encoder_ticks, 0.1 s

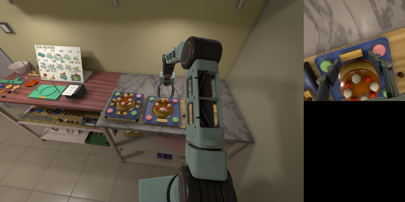R joints 11 52 12 74 -12 55 19, 636 -37 73, 0 0 -100, -26 -97 0, 80. Torso joints 378. Base. Camera 0 127 695, 69 -7 -72, -10 -99 0
2168,2641,2186,2891,1912,2675,2261,80,378,0,0,2048

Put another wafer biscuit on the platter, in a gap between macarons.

2204,2584,2177,2955,1929,2667,2271,80,378,0,0,2048
